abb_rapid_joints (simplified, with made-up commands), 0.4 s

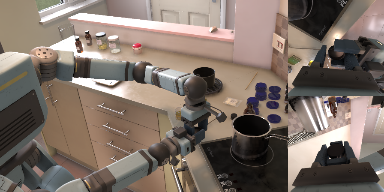R joints 67 -12 -87 54 -101 -7 -12, 673 332 137, 42 91 0, -91 42 0, 44. L joints 65 41 -55 86 70 -105 11, 674 335 143, -1 0 -100, -42 -91 0, 52. Torso joints 338. Camera 994 -487 833, -46 72 -52, 87 47 -11
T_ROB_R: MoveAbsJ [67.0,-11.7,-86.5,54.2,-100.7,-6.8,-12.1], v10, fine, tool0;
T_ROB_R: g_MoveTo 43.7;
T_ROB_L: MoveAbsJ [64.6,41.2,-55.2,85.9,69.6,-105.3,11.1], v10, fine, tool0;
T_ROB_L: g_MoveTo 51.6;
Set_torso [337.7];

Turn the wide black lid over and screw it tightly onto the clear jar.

T_ROB_R: MoveAbsJ [67.0,-11.7,-86.5,54.1,-100.7,-6.7,-12.2], v10, fine, tool0;
T_ROB_R: g_MoveTo 37.7;
T_ROB_L: MoveAbsJ [64.7,41.1,-55.2,85.9,69.6,-105.3,11.1], v10, fine, tool0;
T_ROB_L: g_MoveTo 60.0;
